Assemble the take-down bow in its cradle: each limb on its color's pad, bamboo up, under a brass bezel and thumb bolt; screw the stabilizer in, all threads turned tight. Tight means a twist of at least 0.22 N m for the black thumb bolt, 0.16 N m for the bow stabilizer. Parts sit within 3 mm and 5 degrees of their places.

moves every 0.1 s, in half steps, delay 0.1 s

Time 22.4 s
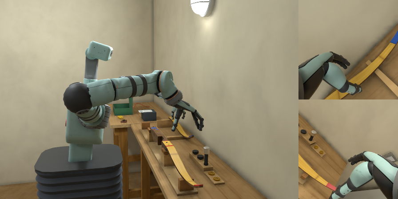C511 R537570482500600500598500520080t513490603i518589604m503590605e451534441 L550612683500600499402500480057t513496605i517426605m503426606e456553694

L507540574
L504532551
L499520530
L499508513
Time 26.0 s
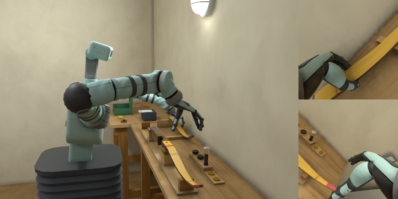C511 R537570483500600500598500520080t513490603i518589604m503590605e450533441 L553633701500600500402500480035t513487605i517439606m503439606e460566693

Lt501488498i500505499m500504499
Lt501481497i500509498m500506499
Lt501481496i500510498m500507498
Lt501481496i500512497m500508498
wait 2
L498490499
L498482499
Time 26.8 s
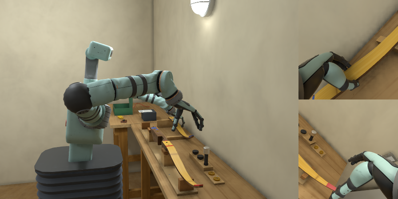C511 R537570483500600500598500520080t513490603i518589604m503590605e450533441 L553633701500600501402500480033t513485604i518440605m503439606e460566693

L496466499
L494452498500500496500
L491432496502500490500
L489418496504500484500e467458513
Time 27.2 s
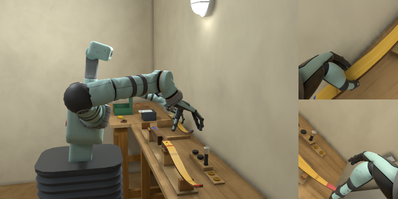C511 R537570483500600500598500520080t513490603i518589604m503590605e450533441 L553623701504600501402504480033t513485604i518440605m503439606e457561695

L482420491505504476500e453458516
L477428482504508469500
L477446472502510468500
L476466463504514469500
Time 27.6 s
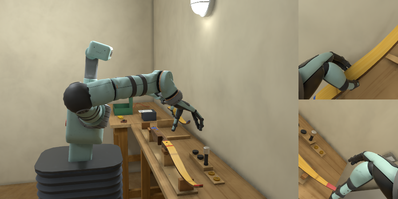C511 R537570482500600500598500520080t513490603i518589604m503590605e450533441 L549608697525597504404525485033t513485604i518440605m503439606e445554698

L475478456504520469500
L475484449501522470500
L473486444498524471500
L468486440500528474500
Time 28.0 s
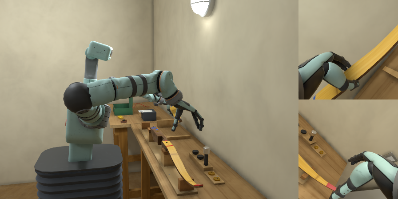C511 R537570483500600500598500520080t513490603i518589604m503590605e451533441 L545604687546589500411546500033t513485605i518440605m503439606e435555700

L468486440499530480500
L468488438498532484500
L470490441497536490500
L472490446498538495500
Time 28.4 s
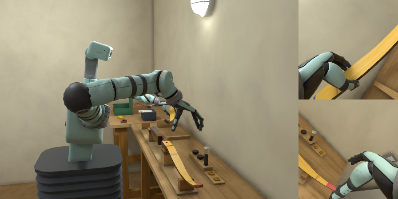C511 R537570483500600500598500520080t513490603i518589604m503590605e451533441 L539602674555583489419556518033t513485605i518440605m503439606e429558701

L474492457499538497500
L471494469498538499500
L471494482499538502500
L471496491501538503500
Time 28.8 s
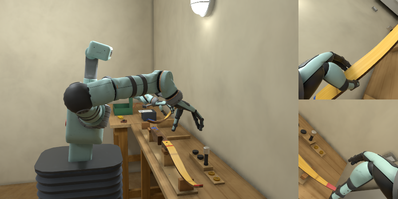C511 R537570483500600500598500520080t513490603i518589604m503590605e451533441 L533600665550582472429557542033t513485605i518440605m503439606e429552700

L474498496502538505500
L477498499504536506500
L479496498506536507500i499511498m501508497
L480496496510536508500
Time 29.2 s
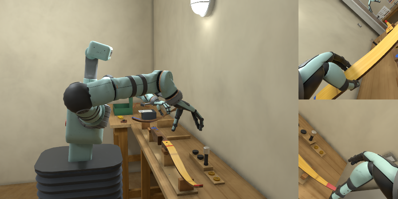C511 R537570483500600500598500520080t513490603i518589604m503590605e451533441 L527600664537585462442553562033t513485605i518440605m503440606e431551700

L482496497512534509500
L482494497512534509500
L483494495512536509500
L483494495514536508500
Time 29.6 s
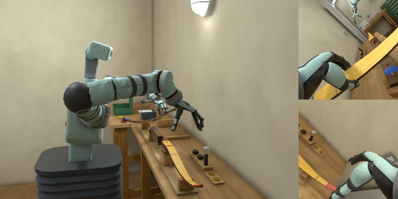C511 R537570483500600500598500520080t513490603i518589604m503590605e451533441 L523600663523590462455545578033t513485605i518440605m504440605e435551700

L483494495517534507500
L483494495515534506500
L484494496516534504500
L487496499516534502500
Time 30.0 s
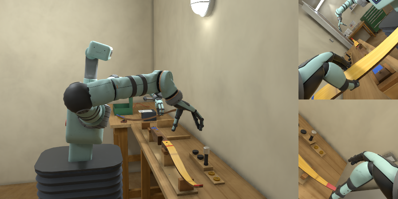C511 R537570483500600500598500520080t513490603i518589604m503590605e451533441 L518600662508595470478531592033t513485605i518440605m504440605e442550698

L491496505516534502500
L493494508516534502500
L494494509517534500500
L494494509517534500500
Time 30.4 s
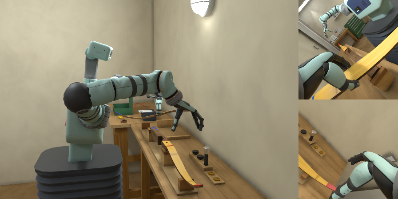C511 R537570483500600500598500520080t513490603i518589604m503590605e451533441 L516600664501598479499521598033t513485605i518440605m504440605e447550697

L493496508515534500500
L493496508514536497500
L494494510515536495500
L492496510512534496500
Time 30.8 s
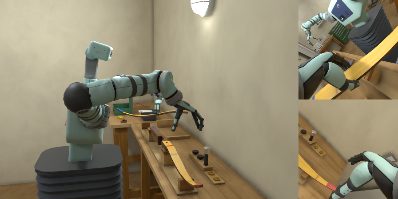C511 R537570483500600500598500520080t513490603i518589604m503590605e451533441 L515600667498600491525509596033t513485605i518440605m504440605e453549695

L489496511510536495500
L489498511510536497500
L487502510507536498500
L485504511503538499500
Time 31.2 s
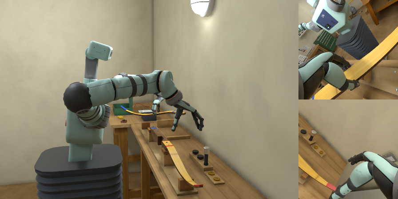C511 R537570483500600500598500520080t513490603i518589604m503590605e450533441 L513601670499600499550501586033t513485605i518440605m504440605e456547693

L482504512501538498500
L482506512500538500500
L480506512502538501500
L480506512502536501500
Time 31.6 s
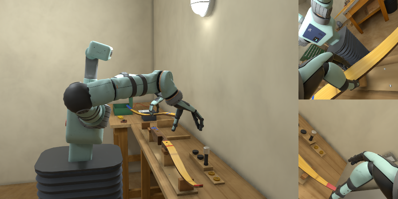C511 R537570483500600500598500520080t513490603i518589604m503590605e450533441 L510603672500600500573500568033t513485605i518440605m504440605e458546692

L477506510500536500500
L473508509500538500500
L472508511500538500500
L472508511500536500500
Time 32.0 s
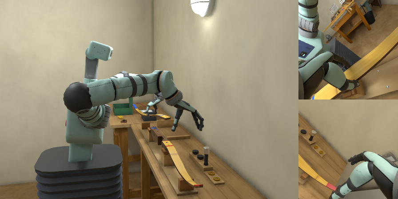C511 R537570482500600500598500520080t513490603i518589604m503590605e450533441 L505605675500600500590500545033t513485605i518440605m504440605e458544691

L476512508500532500500
L479514505500526500500
L483512504502518501500
L490510503502510501500
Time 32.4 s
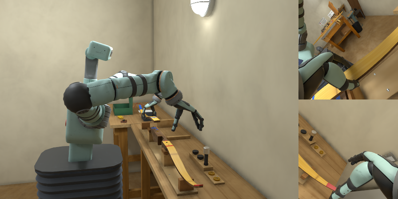C511 R537570482500600500598500520080t513490603i518589604m503590605e451533441 L500609677500600500597500522033t513485605i518440605m504440605e456543692

L495504502500504500500
hold
L498496499
hold
